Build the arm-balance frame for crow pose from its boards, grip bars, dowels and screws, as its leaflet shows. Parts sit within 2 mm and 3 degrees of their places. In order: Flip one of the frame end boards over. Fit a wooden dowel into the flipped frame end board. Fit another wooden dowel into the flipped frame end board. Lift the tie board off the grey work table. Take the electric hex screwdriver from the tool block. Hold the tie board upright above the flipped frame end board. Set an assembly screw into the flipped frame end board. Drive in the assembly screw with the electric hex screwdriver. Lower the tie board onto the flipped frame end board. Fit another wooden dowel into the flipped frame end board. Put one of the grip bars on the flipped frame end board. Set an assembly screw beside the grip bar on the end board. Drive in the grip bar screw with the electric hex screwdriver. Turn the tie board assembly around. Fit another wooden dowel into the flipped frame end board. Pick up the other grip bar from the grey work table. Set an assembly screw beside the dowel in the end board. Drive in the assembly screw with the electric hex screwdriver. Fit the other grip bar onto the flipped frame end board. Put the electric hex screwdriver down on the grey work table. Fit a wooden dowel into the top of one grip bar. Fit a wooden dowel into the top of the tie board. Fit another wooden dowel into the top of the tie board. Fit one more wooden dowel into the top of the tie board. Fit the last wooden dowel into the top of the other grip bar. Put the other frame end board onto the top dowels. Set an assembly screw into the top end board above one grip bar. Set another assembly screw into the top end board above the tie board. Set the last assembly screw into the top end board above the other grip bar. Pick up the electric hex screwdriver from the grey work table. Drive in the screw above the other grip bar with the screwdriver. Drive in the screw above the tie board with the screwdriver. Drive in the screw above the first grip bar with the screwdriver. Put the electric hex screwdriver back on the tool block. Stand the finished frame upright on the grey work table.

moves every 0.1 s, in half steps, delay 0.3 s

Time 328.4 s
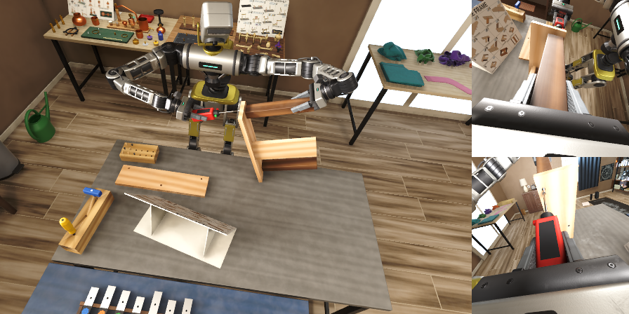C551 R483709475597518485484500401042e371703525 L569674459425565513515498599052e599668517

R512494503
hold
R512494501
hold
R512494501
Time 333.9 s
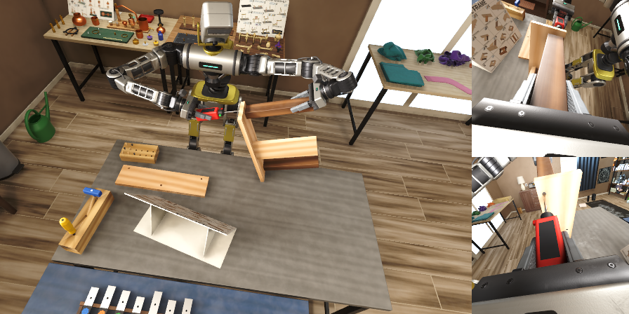C551 R488707475597519482483495402042e374699522 L569674459426566513515497599052e599667517

R476508502498502500500 L496496498
R453528496499514508500 L478494502496500500500
R423550489501526516500 L452492506495500492500
R406560486502530520500 L423492511493500487500
R406562486502530520500 L405494514492500483500e499482510
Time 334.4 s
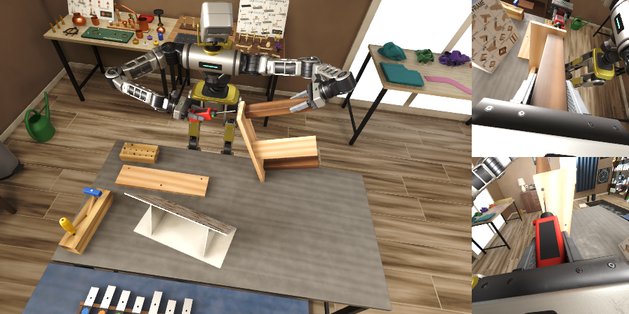C551 R479710476596518481481496402042e369704529 L568674459426566514516497599052e599667517

R408560482502532520500 L399498515492502481500e490474503
R408558478502532522500 L395500515492502479500e481472494
R407552472502530522500 L395506515492502479500e475468488
R406546462502530520500 L397508515492502481500e469464485
R407540452502532520500 L399512515494502480500e460462479
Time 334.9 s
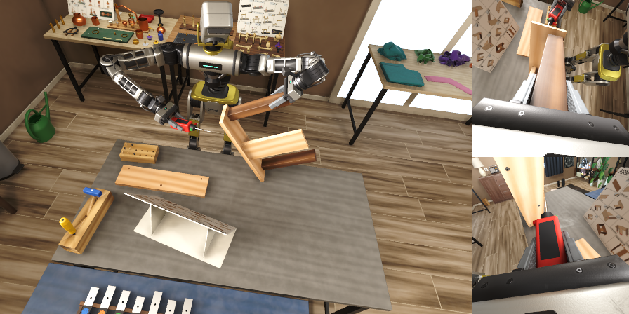C551 R454727471582536455455491411042e360698546 L545674463441580511515498599052e598663519

R413536447502530520500 L403516515494502480500e454460478
R430524456501524516500 L425512513495504486500e460468481
R451514466501518512500 L447508511495504490500
R461510471501514510500 L459506508495502492500
R466510473501512510500e501514494 L461508507495502492500e483490493
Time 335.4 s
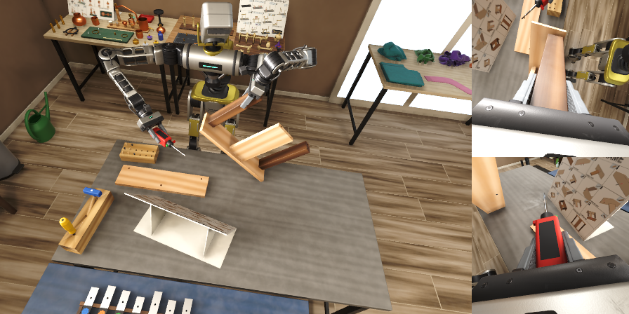C551 R430739459558550436434482427042e357693552 L518680467461592508514498599052e588653514

R463510471501512510500e502542500 L459508508497502490500e469482489
R457510470501514510500e504560502 L456512506497502490500e463478489
R453512468501516510500e508562499 L455514508497502488500
R453510468499516510500e510554497 L455514508495502488500
R446510461499518512500e513554493 L449520509495502486500
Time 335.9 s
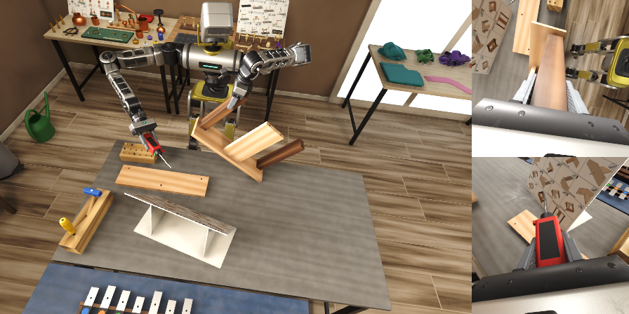C551 R419742451544557430428476435042e358696550 L506685469470595506515498599052e579648510

R429516448499524516500e521558482 L433532512494502482500
R429516448501528512500e528568479 L427538512494502480500
R461506469503526494500e535582489 L443530509497502484500
R489496493504524480500e544592498 L464518507497504490500
R500494500504524476500e556596499 L473512508497504492500
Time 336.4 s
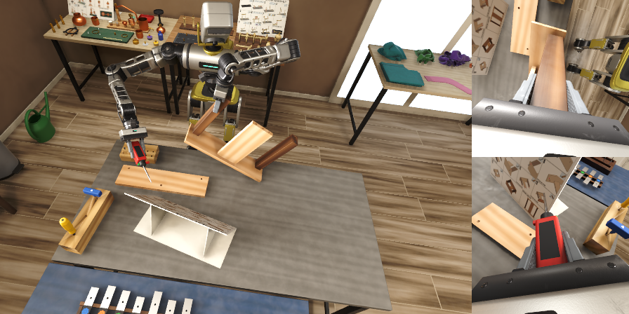C551 R403748440523562425420468449042e362712548 L491694471484599503514499599052e565642505

R500494500504522474500e566590494 L472514506497502492500
R500494500506522471500e575584487 L468516505497502492500
R500492500507528465500e606588475 L462524507497502488500
R502492498508536457500e643588459 L455534510497502486500
R500498498510540453500e662566446 L451540508497502484500
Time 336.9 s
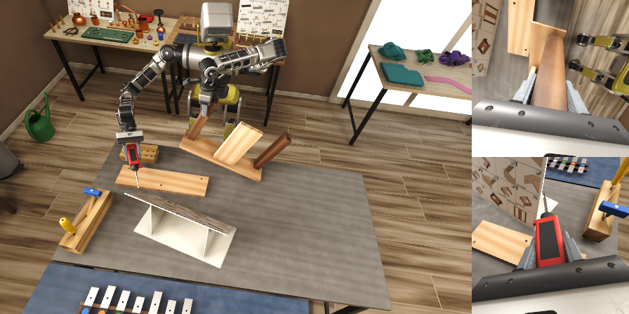C551 R400749437518563424406488467042e375736546 L480701473495600502514499599052e550640502

R495520470504532472500e640534446 L445552509496502480500
R490544433494520499500e606504449 L437564512496502476500
R486556411489512515500e582488449 L435574512496504474500
R486556409488510519500e568478448 L441576511496504476500
R488554409488512519500e542472452 L451566510496502478500e415568493
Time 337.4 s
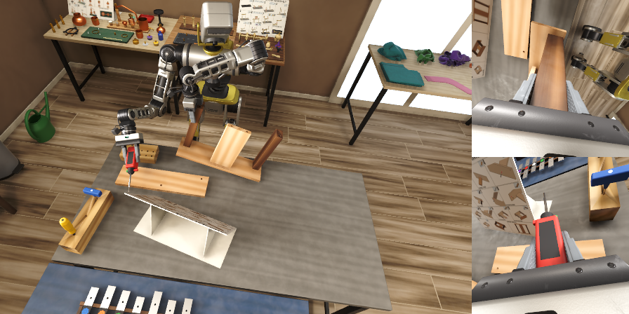C551 R399753433515562423402519497042e410755536 L467714475511599499514499599052e530643499

R490552409487512517500 L462552507496502482500e439568489
R489552419487510515500 L474538504499502488500e459554494
R488550437489508513500 L482526504499502490500e470542499
R493552461493506511500 L488516505
R496550480 L494506503500502496500
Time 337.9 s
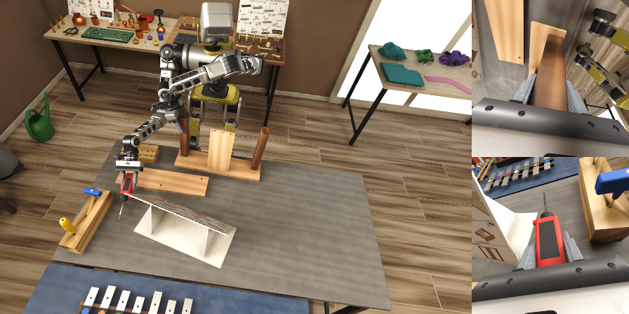C551 R395772409498557418400505506042e423748522 L453734477530595496514500599052e504659498

R495528492 L496500502
R495502494
hold
hold
R498492500
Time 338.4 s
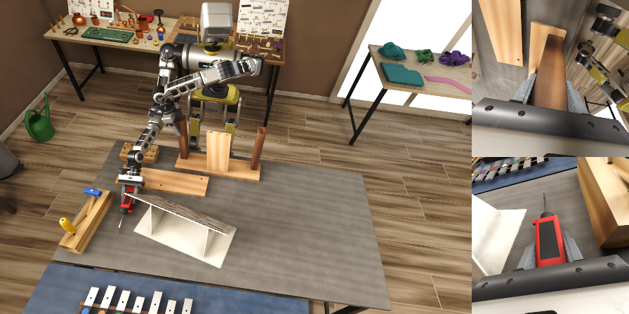C551 R394786402492554416400500510042e420742516 L451738478534594495514500599052e499666498

R498494500498500500500
hold
R500496500
hold
hold
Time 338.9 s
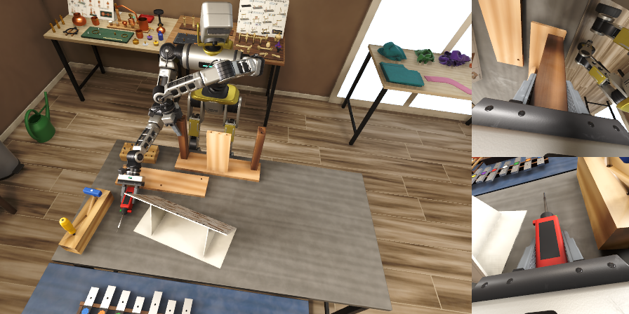C551 R394785402492553416400500509042e420742516 L451738478534594495514500599052e499666498

R500494500
R502494498
hold
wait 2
R500502502
R500508504498500500500
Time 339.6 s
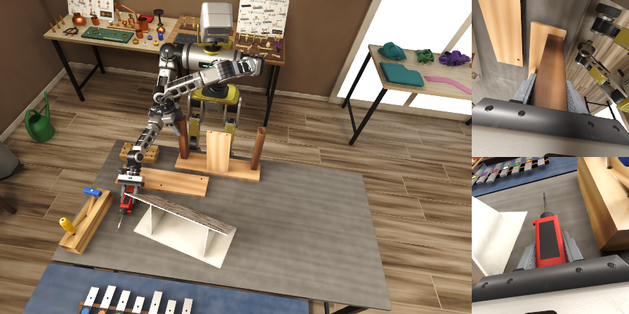C551 R394785402492553416400500510042e420741515 L451738478534594495514500599052e499665498

R500510504
R500510502
hold
R500498502
hold
hold
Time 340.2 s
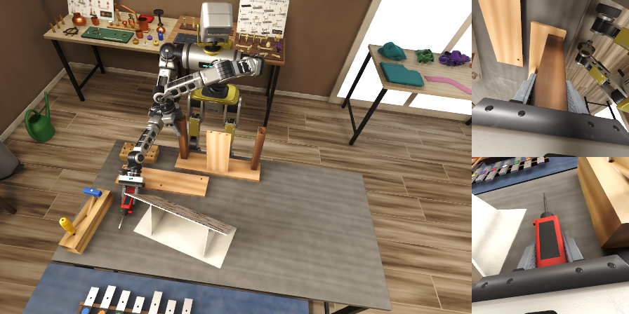C551 R394787402492552415400500509042e420741516 L451738478534594495514500599052e499665498

hold
hold
R500498500500500500524 L500498502500502500524
hold
hold
hold
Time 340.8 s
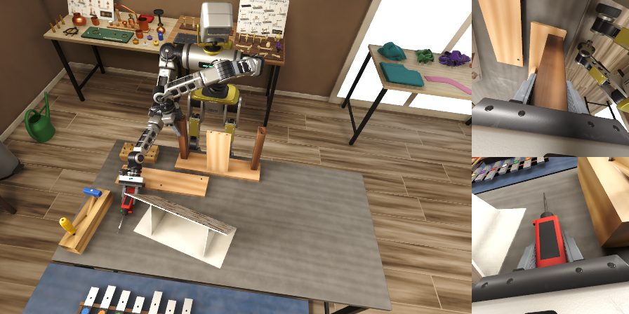C551 R394788402492553415400500509043e420742516 L451738478534594495514500599053e499665498

R500488500 L500482500
R500460500 L500446500
R501446510502498502500 L500420500
R500450526508494503500 L500414500
R498464544515490509500 L500416500
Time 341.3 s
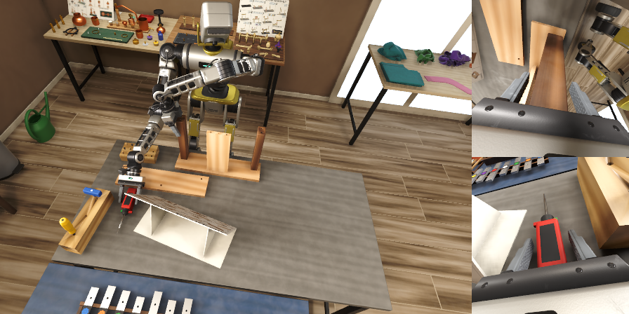C551 R394785402492552415400500510066e420742516 L451735478534594495515500599076e499665498

R497474560519486512500e495530535 L500416500
R498482574525482514500e487532539 L502436500
R497484581527480516500e485526535 L500470502
R497486583527480516500e483522534 L500494500
R495486583527480516500
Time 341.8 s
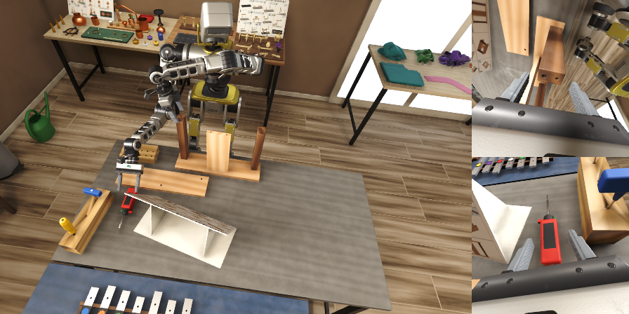C551 R394774413495562422400492500066e422748522 L451712478534594495515500599076e501656502

R497488583527478516500
R495486583527478516500
R495486583527478516500
R495486585527478514500
R497486585529478510500e464502521
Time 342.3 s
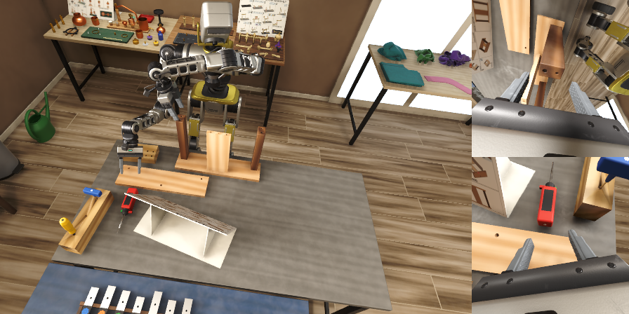C551 R393770436497579439404480478066e418754531 L451710478534594495515500599076e501655503

R497484583529476508500
R495484585527474508500
R495484585527474506500e460496522
R495482577524474504500e415480536
R496484569522476504500e378460549
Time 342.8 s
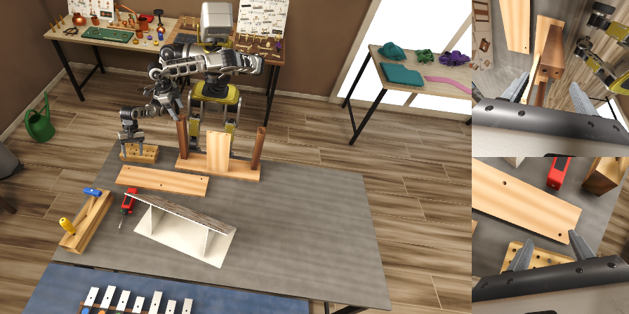C551 R392765459498591459414478454066e410756538 L451710478534594495515500599076e501655503

R496488567522480502500e378446551
R496488573524478502500e392434548
R495484581526476502500e402426547
R496482587528474504500e416422546
R495482585526474504500e431424542
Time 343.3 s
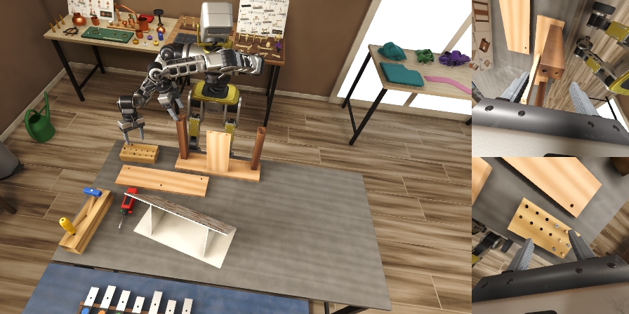C551 R391761479501598479427486433066e387749548 L451710478534594495515500599076e501655503

R495486557518482500500e458448528
R498494522e485480509
hold
R500500500
hold
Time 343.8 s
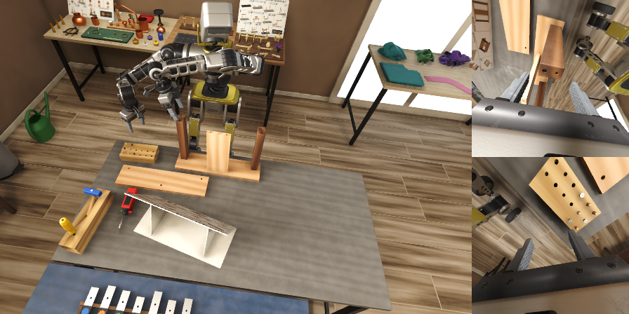C551 R390756498500600499442499419066e367731560 L451710478534594495515500599076e501655503

Le505514486
Le508528475
Le508534475
Le504536478
Le502538480
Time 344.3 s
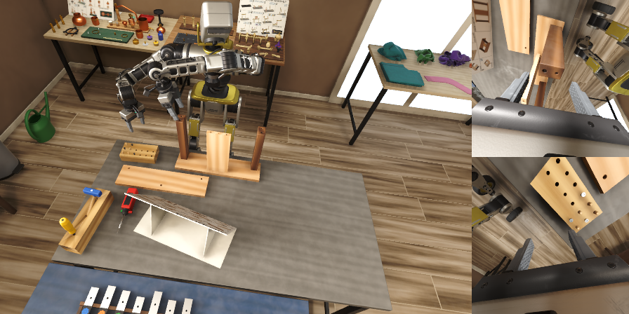C551 R390756498500600499442500419066e367730560 L451710478534594495515500599076e501656501

Le500536482
hold
hold
hold
B500500498
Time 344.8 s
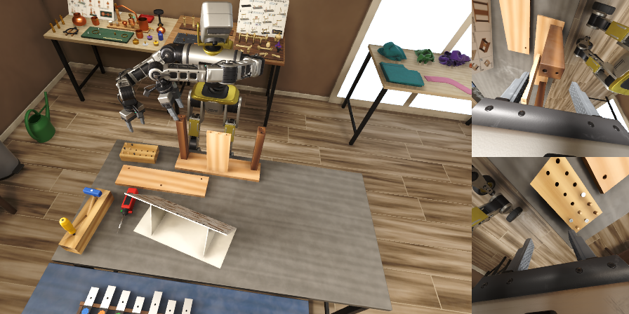C551 R390756498500600499442500419066e367730560 L451710478534594495515500599076e502666495

B500500491
B500500479
R498500502 B500500467
B500500455
L498500502 B500500445
B500500437
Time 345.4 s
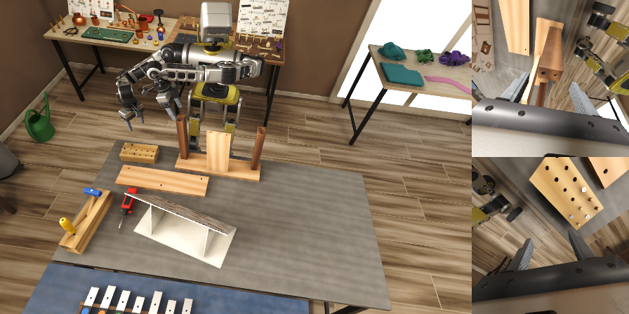C551 R388756501500600499440500420066e366730564 L448710479534594494518500598076e500667495

B500500431
L500500500500502500500 B500500427
R500500502 B500500425
B500500424
B500500426
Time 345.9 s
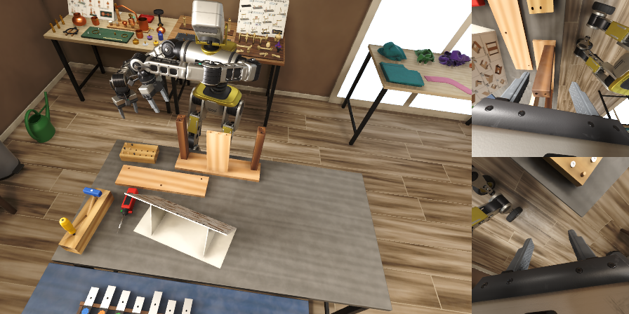C551 R374756524500600499424500435066e367730590 L428710490532594487538500592076e482667494

B500500430
L500500500 B500500436
B500500444
B500500454
R500500498 L500500498 B500500465
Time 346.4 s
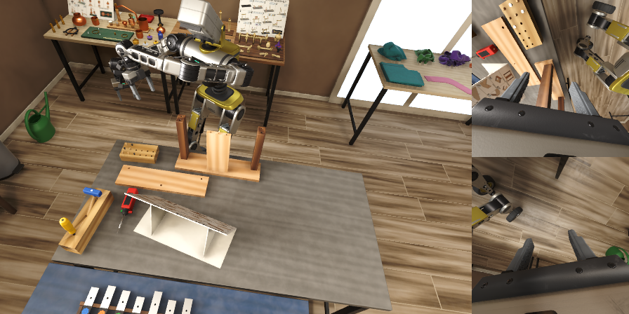C551 R364756557500600499409500459066e376730623 L407710509527594478563500577076e460667498

B500500476
R500500498 L502500498500498500500 B500500488
R500500498 L502500498 B496500499
B486500507
B473499513
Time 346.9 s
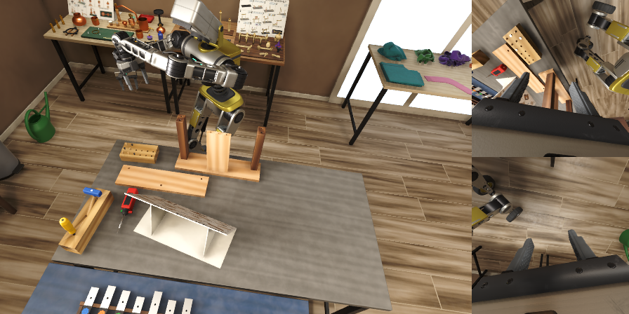C551 R363756577500600499403500474066e385730640 L397710523523594474575500566076e448667504

B461499518
R502498502500500500500 B451499522
B443499525
R500500500 B439499527
R500500500 B437499528
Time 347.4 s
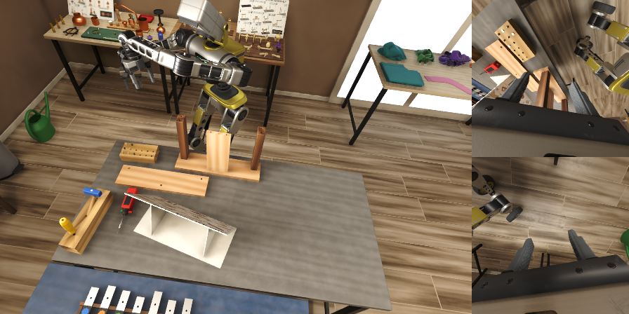C551 R370757580500600500404500471066e390730644 L406710527524594475572500569076e458667509

L500500498 B438498528
B441498527
B447499524
B455499521
B465499516
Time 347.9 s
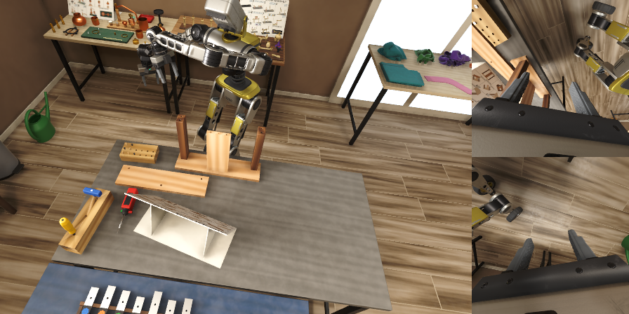C551 R394756592500600500408500462066e407730657 L435710542526594478565500576076e488667530

R498502500 L498502500 B477500510
B490500505
B503500507
B514500518
B525501534
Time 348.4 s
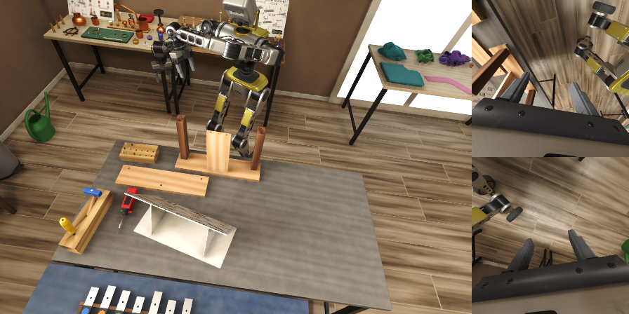C551 R409756601500600499411500455066e418730667 L454710555528594479560500580076e507667546

R500500496 B534502548
B541502559
L500500496 B545502566
R502500498 L502500498 B547503570
B548504570
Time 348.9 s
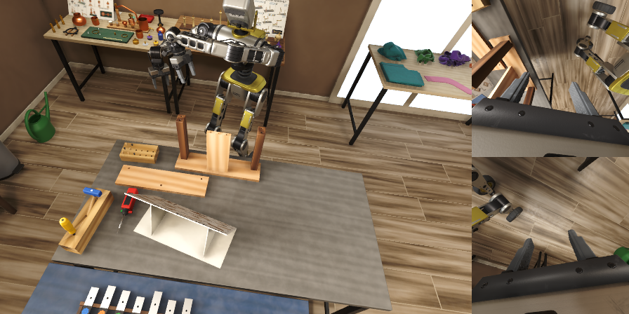C551 R407756582500600499415500447066e409730648 L456710540530594482552500586076e510667536

B546503566
B540502558
R498500502 B532502547
B523501534
L498498502 B513500519
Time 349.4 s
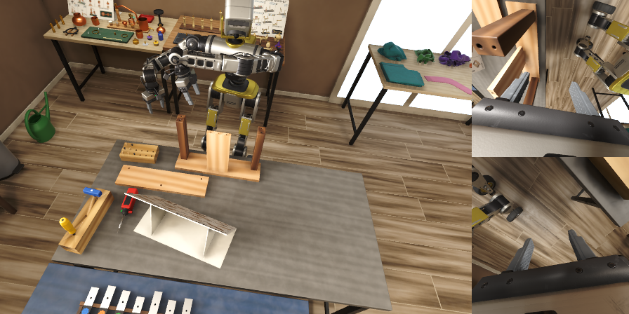C551 R410757528500600500432500427066e395731593 L468710501533594491528500596076e521667511

R498500504
hold
L500498504
R500500500
hold
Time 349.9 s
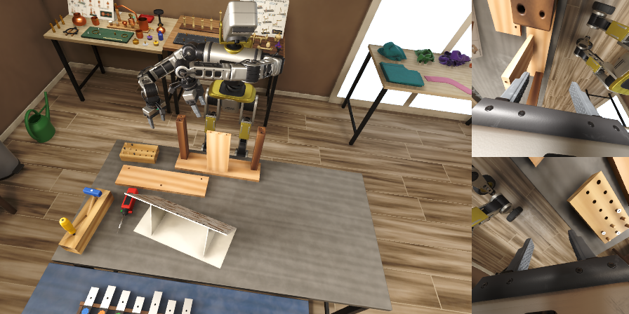C551 R415757506500600500440500420066e393731569 L475710485534594495517499599076e527667502

hold
R478506476495492507460e488478499 L545496490502508502500e554474479
R454514452489486513460e478460496 L590494478505518506500e608448468
R447514442487484515472e481462494 L610492472507520507500e625438479
R445514445487482513500e491480491 L608492476508520505500e618442496
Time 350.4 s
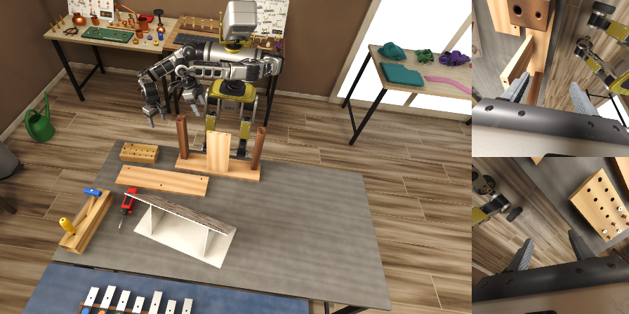C551 R415757507500600500440500420066e393730570 L475710486534594494517500598076e527667502

R443516445487482513500 L606492477508520505500e613448506
R449514446487478515500 L608492476507520505500e613468506
R471508464495450514500 L608492476507520505500e613492504
R491502487505422516500 L606492477507520505500e611508504
R498500498511410515500 L606492475507520505500e607514511
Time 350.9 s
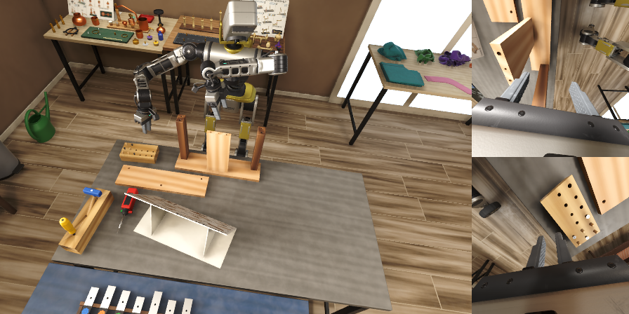C551 R400761493489599489454485413020e390724568 L502708480528596494535496594076e557652498

R500500500513408515500 L606492475507520505500e602516517
R500500500513408515500 L606492477507520505500
R495500494512412517500 L606492477507520505500
R471508472504438520500 L604496477506520503500
R445514445494466521500 L600502475506520503500
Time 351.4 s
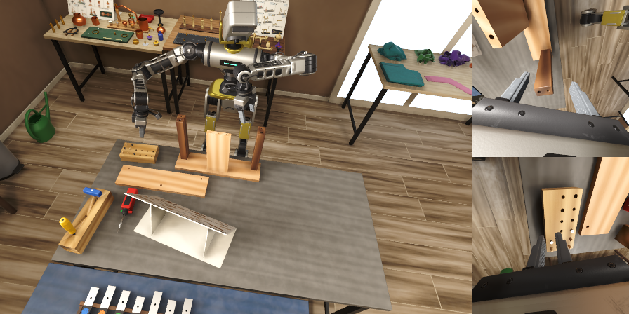C551 R397762489486598484521487403020e388720567 L532706473521598495553493585076e588653501

R434520432488478521500 L594514476507522505500e565532532
R436520431488480521500 L588530478505522506500e559534533
R449532446489484517500 L578546479503520506500
R467542465493490511500 L571562480505520506500
R484530483 L565578480503520506500
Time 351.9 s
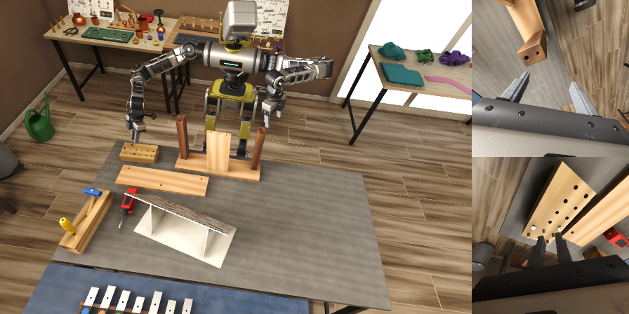C551 R387765479477594476568497426020e389720563 L559706466514599497569492572076e610662509

R495510494498500502500 L559588481503522506500
L557592481503522506500
L556592479503520506500
L557592481501520506500
L557592481501520506500
